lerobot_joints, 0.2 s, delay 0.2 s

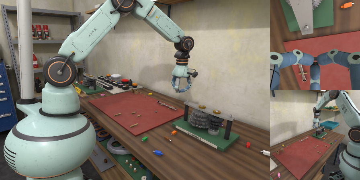R joints 35 32 87 6 55 -165, 443 -315 972, 0 0 -100, -60 80 0, 8, tips 0 -11 132, 11 6 131, -10 6 132. Torso joints 276. Base. Camera -362 -630 1246, 76 58 -30, 61 -79 1
{"j1.pos": 35.0, "j2.pos": 31.7, "j3.pos": 87.1, "j4.pos": 5.7, "j5.pos": 54.9, "j6.pos": -164.6, "grip.pos": 6, "thumb_x.pos": 0.0, "thumb_y.pos": -11.4, "thumb_z.pos": 131.6, "index_x.pos": 10.9, "index_y.pos": 6.2, "index_z.pos": 131.5, "middle_x.pos": -10.2, "middle_y.pos": 5.9, "middle_z.pos": 131.7, "t1.pos": 276.0, "forward.pos": 0.0, "left.pos": 0.0, "turn_left.pos": 0.0}

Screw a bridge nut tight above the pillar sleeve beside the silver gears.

{"j1.pos": 39.0, "j2.pos": 36.0, "j3.pos": 80.8, "j4.pos": 5.8, "j5.pos": 56.8, "j6.pos": -168.0, "grip.pos": 0, "thumb_x.pos": 0.0, "thumb_y.pos": -3.7, "thumb_z.pos": 126.5, "index_x.pos": -0.2, "index_y.pos": -0.4, "index_z.pos": 123.5, "middle_x.pos": 0.9, "middle_y.pos": -0.5, "middle_z.pos": 123.6, "t1.pos": 276.0, "forward.pos": -0.1, "left.pos": -0.1, "turn_left.pos": 0.0}
